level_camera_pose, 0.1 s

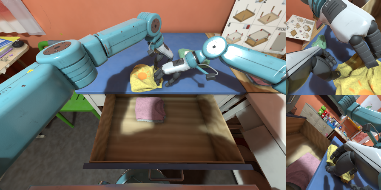R 93 363 321, -23 97 1, -97 -23 3, 26, tips 15 26 125, 21 67 125, 4 67 125. L 90 361 429, -17 98 6, -96 -15 -25, 26, tips 15 -27 124, 21 -68 125, 4 -68 125. Base. Head 0 55. Camera 1181, 0 82 57, 100 0 0
R523591330477597501403477503026t500500500i500500500m500500500 L523590357483598506404485475026t500500500i500500500m500500500 B500500500 E500500

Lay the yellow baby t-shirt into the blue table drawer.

R526591330485599500401485503029t500498500i500501500m500501500 L525590357489599508404491475028t500501500i500499500m500499500
